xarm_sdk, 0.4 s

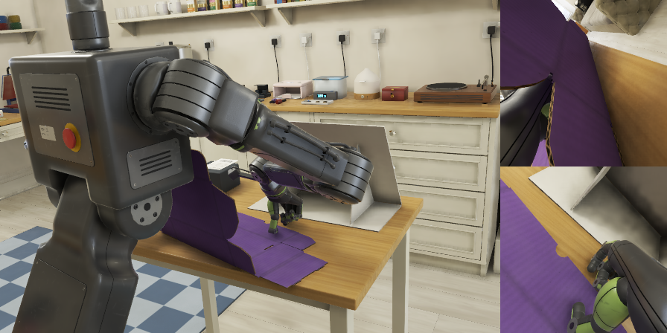R 467 -26 799, -9 -2 -100, 97 22 -10, 30, tips 16 16 107, 16 78 107, 6 44 74, -10 40 66, -22 39 60. L 324 119 792, 25 -34 -91, 12 94 -32, 0, tips 33 -78 94, 28 -113 120, 5 -40 64, -10 -38 59, -22 -38 54. Base. Camera -434 -757 1335, 71 64 -29, 65 -75 -8
right.set_servo_cartesian([466.8, -26.0, 798.6, -174.5, -0.2, 102.7])
right.set_gripper_position(262)
right.move_thumb(15.7, 16.2, 106.8)
right.move_index(16.0, 78.0, 107.0)
right.move_middle(6.2, 43.6, 74.0)
right.move_ring(-9.9, 40.3, 66.3)
right.move_little(-21.5, 38.9, 59.6)
left.set_servo_cartesian([324.3, 119.5, 791.5, -160.8, 16.3, 178.4])
left.set_gripper_position(0)
left.move_thumb(33.0, -78.2, 94.4)
left.move_index(27.9, -112.8, 120.2)
left.move_middle(5.5, -40.4, 64.2)
left.move_ring(-9.7, -37.5, 58.6)
left.move_little(-22.1, -37.6, 54.5)
base.move(0.0, 0.0, 0.0)

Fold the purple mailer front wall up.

right.set_servo_cartesian([467.5, -26.3, 794.5, -174.6, -0.2, 102.7])
right.move_thumb(15.6, 16.1, 106.7)
right.move_index(15.2, 78.0, 108.2)
right.move_middle(6.1, 43.5, 73.9)
right.move_ring(-10.0, 40.1, 66.8)
right.move_little(-21.5, 39.0, 59.9)
left.set_servo_cartesian([323.8, 119.7, 783.9, -161.5, 16.4, 178.2])
left.move_thumb(32.6, -77.8, 94.4)
left.move_index(29.4, -106.2, 122.6)
left.move_middle(5.4, -40.4, 64.1)
left.move_ring(-9.8, -37.6, 58.5)
left.move_little(-21.8, -36.9, 54.3)
